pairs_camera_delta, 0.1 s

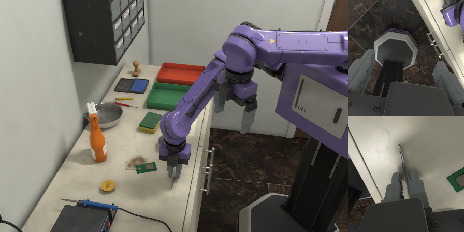R 3 192 1114, -1 79 61, -97 -15 18, 15. L 156 4 889, -1 79 61, -57 -51 65, 94. Camera 854, 1 -79 -61

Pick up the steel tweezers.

R: position x=+0 y=+10 z=+7 rotation rx=-0.2 ry=-0.1 rz=+0.1 | L: position x=+0 y=+0 z=+0
